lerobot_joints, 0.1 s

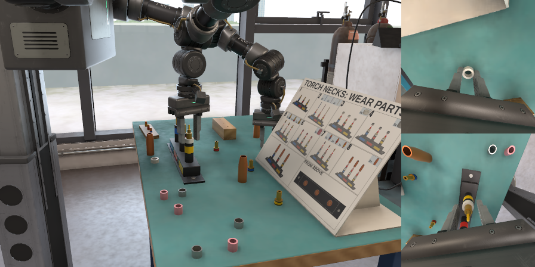R joints 92 -3 -117 115 -64 -9 83, 362 -25 110, 0 0 -100, -85 -53 0, 42. L joints 79 1 -128 38 -56 21 32, 644 171 15, 0 0 -100, -96 26 0, 25. Torso joints 836. Base. Camera 342 -919 414, 6 95 -31, 100 -6 1
{"right_j1.pos": 92.0, "right_j2.pos": -2.6, "right_j3.pos": -117.3, "right_j4.pos": 114.8, "right_j5.pos": -64.0, "right_j6.pos": -9.3, "right_j7.pos": 82.5, "right_grip.pos": 38, "left_j1.pos": 78.5, "left_j2.pos": 0.9, "left_j3.pos": -127.9, "left_j4.pos": 37.7, "left_j5.pos": -55.6, "left_j6.pos": 20.9, "left_j7.pos": 31.9, "left_grip.pos": 22, "t1.pos": 836.3, "forward.pos": 0.0, "left.pos": 0.0, "turn_left.pos": 0.0}

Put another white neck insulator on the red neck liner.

{"right_j1.pos": 92.2, "right_j2.pos": -2.7, "right_j3.pos": -117.2, "right_j4.pos": 115.0, "right_j5.pos": -64.1, "right_j6.pos": -9.1, "right_j7.pos": 82.8, "right_grip.pos": 38, "left_j1.pos": 78.7, "left_j2.pos": 1.1, "left_j3.pos": -127.6, "left_j4.pos": 38.2, "left_j5.pos": -55.8, "left_j6.pos": 20.6, "left_j7.pos": 32.0, "left_grip.pos": 19, "t1.pos": 836.4, "forward.pos": 0.0, "left.pos": 0.0, "turn_left.pos": 0.0}
